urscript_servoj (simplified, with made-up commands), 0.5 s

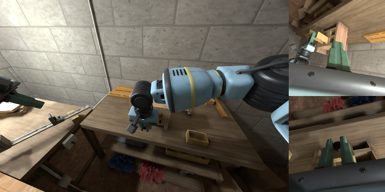R joints 135 11 -108 97 99 -75 96, 487 -9 948, 13 -4 -99, 24 97 -1, 14. L joints 73 63 -7 100 108 -100 -36, 478 373 1105, 26 -66 -71, 93 36 0, 0. Torso joints 404. Base. Head -1 35. Camera 203 -2 1327, 82 -2 -57, -2 -100 0
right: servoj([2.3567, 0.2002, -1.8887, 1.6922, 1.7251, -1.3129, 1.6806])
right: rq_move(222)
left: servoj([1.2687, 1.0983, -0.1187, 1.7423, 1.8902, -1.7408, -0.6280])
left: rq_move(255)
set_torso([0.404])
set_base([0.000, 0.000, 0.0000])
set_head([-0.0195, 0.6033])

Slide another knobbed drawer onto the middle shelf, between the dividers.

right: servoj([2.3354, 0.2135, -1.8498, 1.6134, 1.8126, -1.3587, 1.5801])
right: rq_move(255)
